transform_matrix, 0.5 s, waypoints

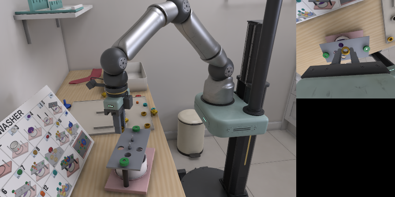R 520 348 972, 0 -1 -100, -34 -94 1, 27. Base. Camera 489 995 1372, -9 -90 -42, -99 11 -3
matrix: 0.941 -0.337 -0.005 0.520 -0.338 -0.941 -0.007 0.348 -0.002 0.008 -1.000 0.972; gripper: 0.027
base: 0.000 0.000 0.000

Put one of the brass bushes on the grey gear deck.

matrix: 0.958 -0.287 0.001 0.523 -0.287 -0.958 -0.002 0.369 0.002 0.001 -1.000 0.930; gripper: 0.000
